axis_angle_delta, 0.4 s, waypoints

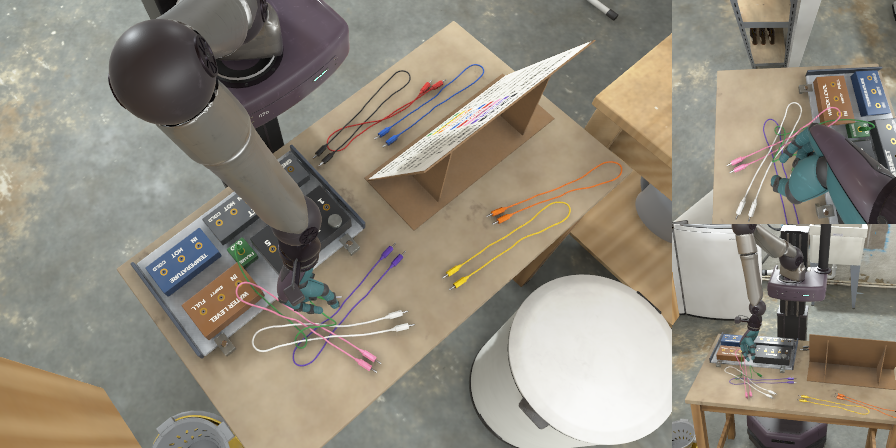R 423 -135 122, 53 32 -79, -41 -72 -57, 10, tips 15 29 125, 15 64 125, 6 43 74, -10 40 66, -21 39 59. Base. Camera 677 -249 1149, -33 21 -92, 63 77 -5

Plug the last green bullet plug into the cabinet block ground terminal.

position: -0.6 0.3 -0.2; rotation: 0.72 -0.28 -0.63 19.9; gripper: 1.0; thumb: 0.0 0.0 0.0; index: 0.0 0.0 0.0; middle: 0.0 0.0 0.0; ring: -0.1 0.0 0.0; little: 0.0 0.0 0.0
base: 0.0 0.0 0.0
